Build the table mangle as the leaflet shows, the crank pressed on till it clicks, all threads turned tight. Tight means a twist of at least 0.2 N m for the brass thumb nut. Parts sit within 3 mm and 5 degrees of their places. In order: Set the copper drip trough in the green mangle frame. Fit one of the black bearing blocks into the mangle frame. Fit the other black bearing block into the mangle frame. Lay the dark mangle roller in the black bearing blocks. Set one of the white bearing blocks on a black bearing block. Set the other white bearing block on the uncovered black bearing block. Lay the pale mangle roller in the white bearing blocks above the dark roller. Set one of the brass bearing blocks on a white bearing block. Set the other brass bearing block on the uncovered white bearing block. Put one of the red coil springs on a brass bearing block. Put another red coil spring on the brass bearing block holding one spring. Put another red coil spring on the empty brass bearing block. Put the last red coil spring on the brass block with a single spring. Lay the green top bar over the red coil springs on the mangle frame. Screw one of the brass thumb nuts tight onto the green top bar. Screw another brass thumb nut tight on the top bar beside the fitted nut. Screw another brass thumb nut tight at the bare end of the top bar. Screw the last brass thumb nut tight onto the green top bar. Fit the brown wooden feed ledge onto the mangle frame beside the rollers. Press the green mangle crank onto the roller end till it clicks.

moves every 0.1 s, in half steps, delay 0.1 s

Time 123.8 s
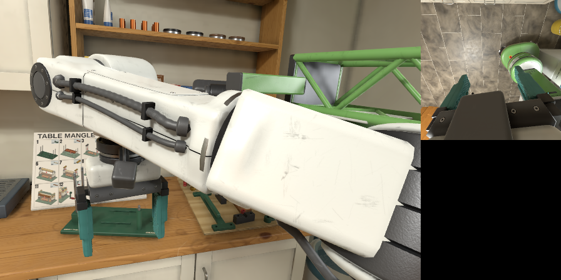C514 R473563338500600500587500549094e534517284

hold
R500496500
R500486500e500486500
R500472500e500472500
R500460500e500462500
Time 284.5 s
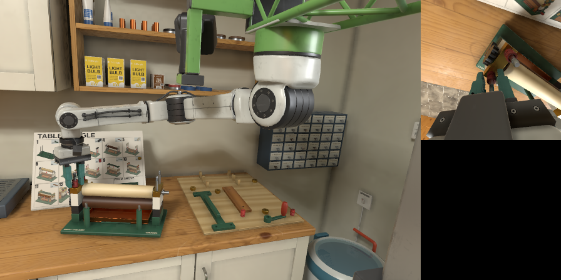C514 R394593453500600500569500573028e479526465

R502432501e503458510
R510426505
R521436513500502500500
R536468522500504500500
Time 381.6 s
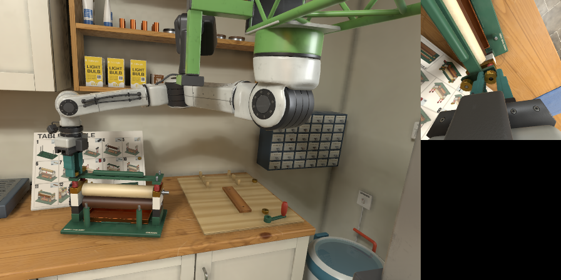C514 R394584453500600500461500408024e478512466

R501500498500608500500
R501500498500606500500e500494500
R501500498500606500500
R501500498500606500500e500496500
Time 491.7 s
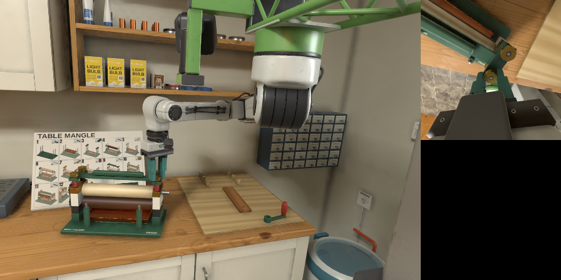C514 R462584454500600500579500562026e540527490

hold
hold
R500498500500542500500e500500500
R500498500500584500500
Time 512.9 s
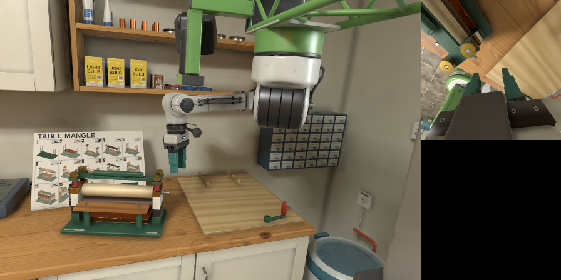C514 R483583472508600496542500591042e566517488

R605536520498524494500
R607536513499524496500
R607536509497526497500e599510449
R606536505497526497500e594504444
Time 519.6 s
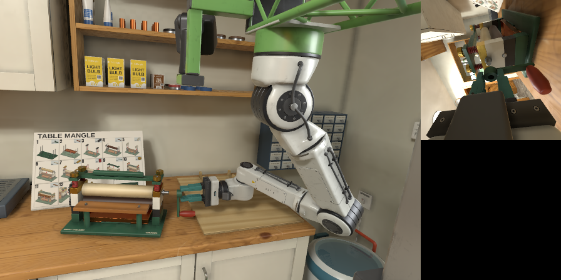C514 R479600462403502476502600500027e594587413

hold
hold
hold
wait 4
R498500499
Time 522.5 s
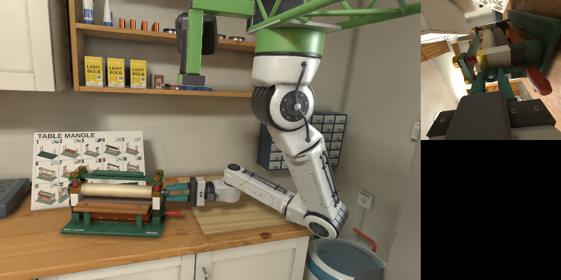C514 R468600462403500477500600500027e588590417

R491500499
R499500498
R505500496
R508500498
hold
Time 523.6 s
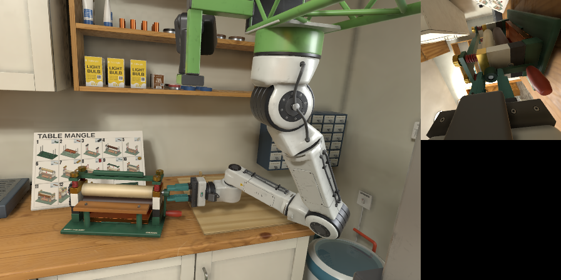C514 R469600461403500477500600500027e589590417

hold
hold
hold
hold
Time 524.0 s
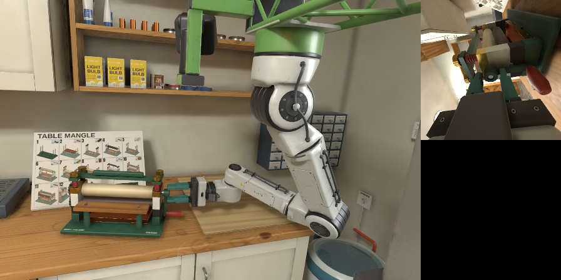C514 R469600461403500476500600500038e589590417

R502498501
R509498501
R520498502
R533496505
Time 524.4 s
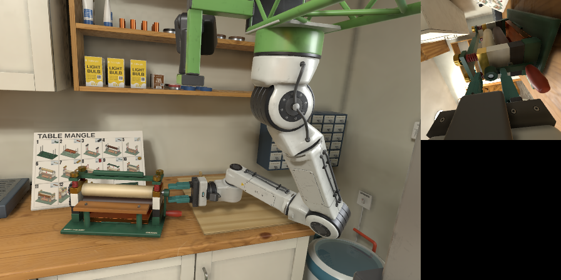C514 R471600461403500476500600500038e589589416

R544484506500500500540
R550468506500500500540
R552450505500500500540
R549434504500500500540
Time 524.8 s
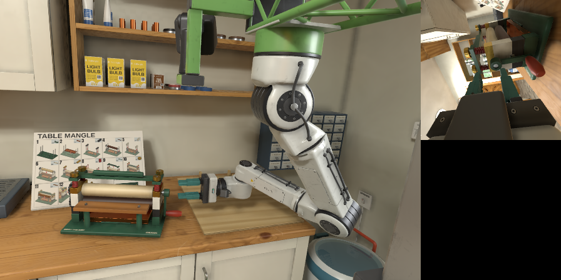C514 R481593463403500476501600500038e597585414

R542428502501500502540
R534434500499500502540
R523454499498500501538
R511478501
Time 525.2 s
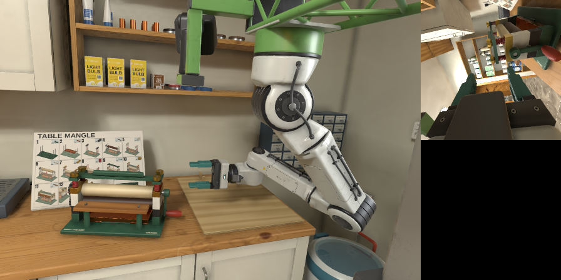C514 R489580463403500477500600499074e603580412

hold
hold
hold
hold
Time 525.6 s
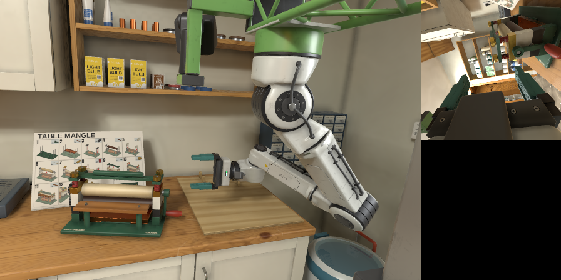C514 R489580463403500477500600499094e603580413

hold
hold
hold
hold
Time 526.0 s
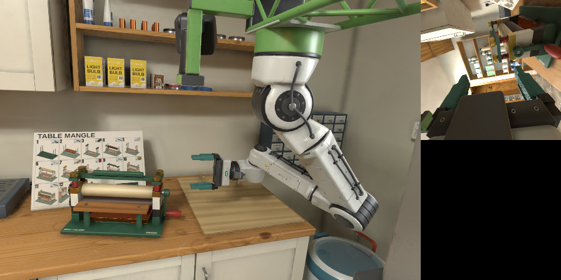C514 R489580463403500477500600499094e603580413

hold
hold
hold
hold
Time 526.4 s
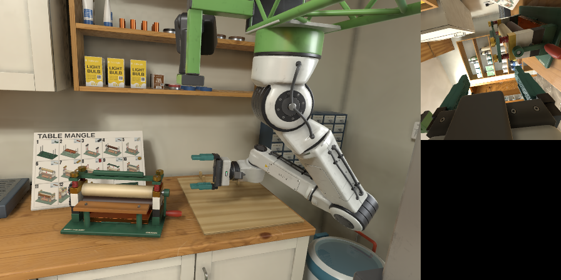C514 R489580463403500477500600499094e603580413

done
